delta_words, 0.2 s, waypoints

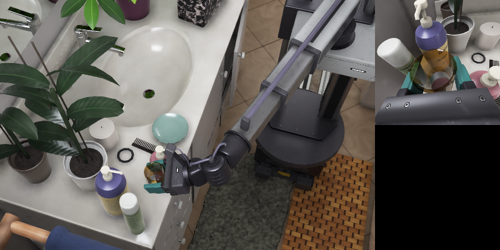R -119 1090 529, -94 34 5, 6 0 100, 53. Base. Camera 1257, -2 84 54, 100 2 0

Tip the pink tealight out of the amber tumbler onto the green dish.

R right 40 near 2 close 5 B500500500
